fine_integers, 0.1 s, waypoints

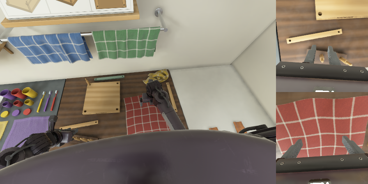R 421 -135 843, 0 0 -100, 0 -100 0, 110. L 293 337 905, 41 -9 -91, -21 -98 0, 32. Base. Head -8 60. Camera 118 -7 1557, 49 -7 -87, -14 -99 0
42139,-13479,84328,31407,-1,-32,11000,29306,33722,90525,30100,-3213,6630,3184,0,0,0,-1384,10488

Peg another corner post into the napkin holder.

42130,-13559,84346,31415,0,-15,11000,26779,34203,89546,30139,-3215,6883,3184,-15,-18,0,-1384,10453
